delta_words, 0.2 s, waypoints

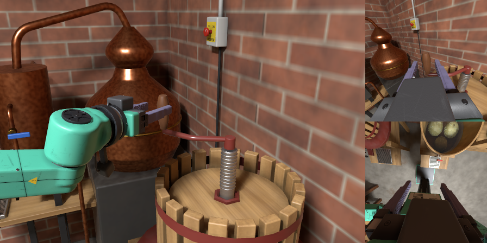R 20 44 -76, 0 100 0, 37 0 -93, 80. L -59 193 609, 44 10 89, 90 0 -44, 46. Camera 1427, 0 34 94, 100 0 0

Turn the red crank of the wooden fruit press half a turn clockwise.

R right 2 down 1 away 2 tipaway 0 L right 2 down 2 away 2 tipaway 0 open 1
